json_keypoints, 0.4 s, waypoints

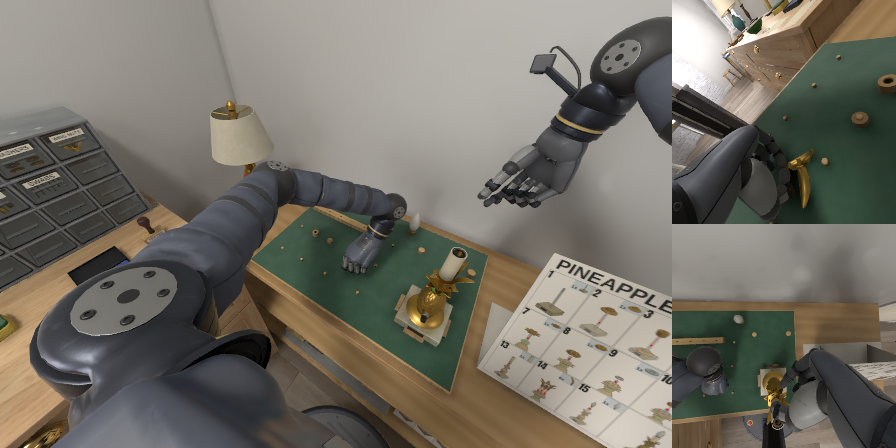R 549 48 342, -54 44 -72, 63 -36 -69, 11, tips 15 28 124, 15 65 125, 7 44 74, -10 41 66, -21 39 59. L 471 267 9, 0 0 -100, 98 -20 0, 0, tips 18 -36 106, 19 -54 108, 6 -43 69, -10 -41 61, -21 -40 55. Base. Camera 113 51 612, 55 44 -71, 63 -78 0
{"right": {"points": [613.7, -4.3, 428.3, 539.6, 54.0, 352.5, 559.3, 42.7, 330.9], "thumb": [14.8, 28.2, 124.1], "index": [15.3, 65.0, 125.2], "middle": [6.5, 44.0, 73.8], "ring": [-9.7, 40.5, 65.7], "little": [-21.3, 39.0, 59.4]}, "left": {"points": [470.6, 266.8, 128.8, 480.5, 264.8, 8.8, 460.9, 268.8, 8.8], "thumb": [17.6, -36.1, 106.0], "index": [18.9, -53.5, 107.9], "middle": [6.4, -43.4, 68.6], "ring": [-9.6, -41.0, 60.9], "little": [-21.3, -40.4, 55.1]}, "base": [0.0, 0.0, 0.000]}

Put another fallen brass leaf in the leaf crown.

{"right": {"points": [613.6, -4.3, 428.3, 539.4, 54.1, 352.6, 559.4, 42.7, 330.8], "thumb": [14.7, 28.1, 124.0], "index": [15.2, 65.2, 125.2], "middle": [6.5, 44.0, 73.9], "ring": [-9.8, 40.6, 65.1], "little": [-20.9, 39.0, 58.8]}, "left": {"points": [453.4, 268.0, 129.3, 463.4, 265.9, 9.3, 443.4, 270.1, 9.3], "thumb": [17.3, -38.4, 105.2], "index": [18.8, -51.4, 106.8], "middle": [6.3, -43.4, 68.4], "ring": [-9.7, -41.0, 61.3], "little": [-21.4, -40.3, 55.7]}}
